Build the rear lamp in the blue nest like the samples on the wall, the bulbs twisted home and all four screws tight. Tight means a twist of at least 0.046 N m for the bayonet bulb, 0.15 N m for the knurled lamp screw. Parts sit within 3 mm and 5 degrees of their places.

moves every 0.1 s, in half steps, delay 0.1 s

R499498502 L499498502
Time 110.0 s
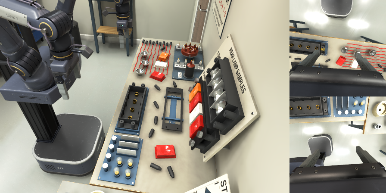C542 R437621394500600500491500400110e364550421 L474632503500600500509500600110e412554547

B503498498
B512492491
B524483483
L503502495 B534476476
B542469469
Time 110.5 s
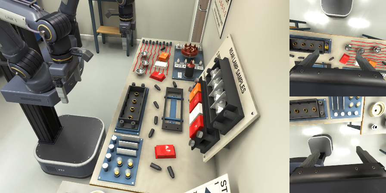C542 R440621384500600500486500401110e369550413 L483631490500600500514500599110e423554537

B546466465
B547465465
B546466466
B542469468
R495498504 B535474473
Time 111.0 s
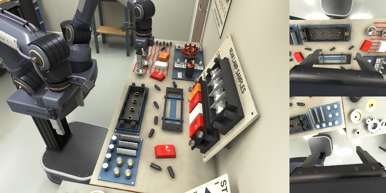C542 R447621351500600500473500404110e379550391 L503632451500600500527500596110e450554506

B527481480
B516489488
hold
hold
hold
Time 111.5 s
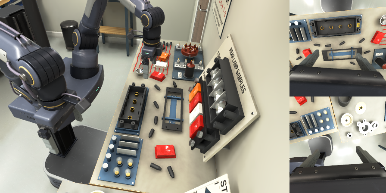C542 R447621342500600500469500405110e381550384 L508632440500600500531500595110e457554497

hold
hold
hold
hold
R511514517500498500460 L503506528500502500460
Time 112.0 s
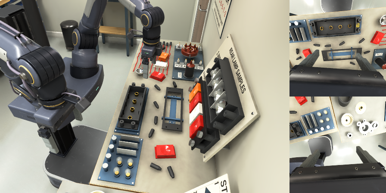C542 R447621342500600500469500405110e382550384 L508632440500600500531500595110e457554496

R527530532500496500460 L509516554500506500460
R542546549500496500460 L515524582500508500460
R548554558498494499500 L518528596500510500500
R552560563500494500460 L519530604500512500473
R552560563500494500460 L519530604500512500500
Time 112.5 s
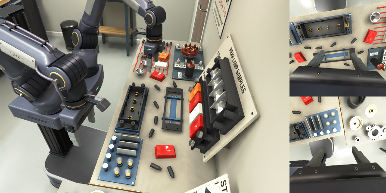C542 R457633353500600500473500404078e387551381 L512638458500600500537500593073e456553506

R553564564500494500460 L518530606500510500500
R553562564501494498460 L518530606500510500500
R553560562499492497500 L519530601500510500500
R553562562498492499500 L519530604501512498500
R553560562500494500500 L521530603501512498500
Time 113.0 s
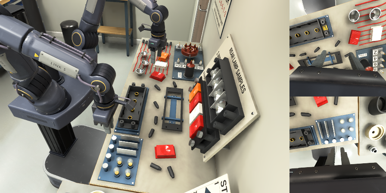C542 R474652371499600499480499402016e406555376 L518647490500600500548500588068e455553519

R554562563501494498500 L518532606500510500500
R552562559501494498500 L519530601500510500500
R546560554501494498500 L519528601500510500500
R532554538 L518530599500510500500
R518546524498496499500 L517532598501510498500
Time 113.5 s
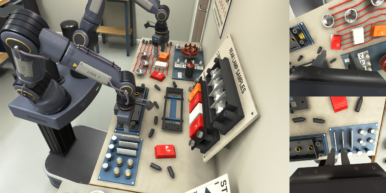C542 R487668386500600500485500401016e423560377 L524655516500600499556501583068e457555525

R508524510 L511534570501510498500
L506536545500508500500
R497498498 L504522519
L499506504501502498500
hold
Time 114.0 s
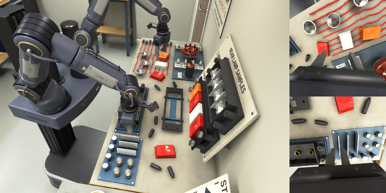C542 R489673388500600499486499401016e429563378 L527663530500600499561501579068e462559529

hold
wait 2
L497496498
R497498498
hold
hold
